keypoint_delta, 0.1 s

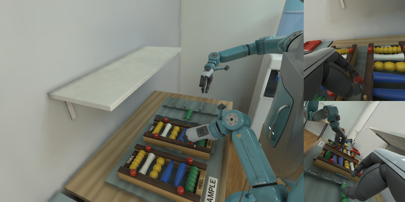R 277 446 853, -15 90 -40, -64 -40 -65, 16, tips 15 25 124, 15 69 126, 7 44 74. L 131 507 522, -10 88 46, 99 4 14, 8, tips 16 -30 124, 15 -61 125, 7 -45 63. Base. Camera 618, -3 50 86, 100 6 0

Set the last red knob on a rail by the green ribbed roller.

R500500500497498497503502503t500500500i500500500m499500500 L519510504496500499513501503t501495498i501506498m500500500 B500500500
